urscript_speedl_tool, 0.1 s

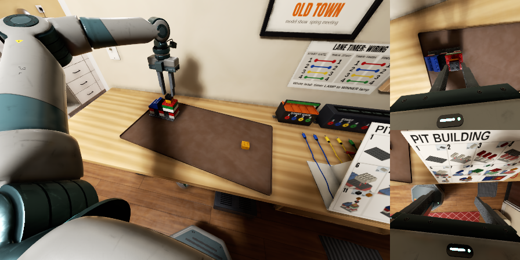R 543 246 80, 0 100 0, 92 0 -39, 128. L -136 344 604, 0 100 0, 94 0 -34, 40. Base. Head 23 46. Camera 499, 0 72 70, 100 0 0

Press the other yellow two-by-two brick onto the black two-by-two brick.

speedl(in_tool([0.000, 0.000, 0.000, 0.00, 0.00, 0.00]), a=5) # right
rq_move(0) # right
speedl(in_tool([-0.038, 0.158, -0.105, 0.02, 0.08, -0.08]), a=5) # left
rq_move(175) # left
set_base([0.000, 0.000, 0.00])
set_head([0.00, 0.00])
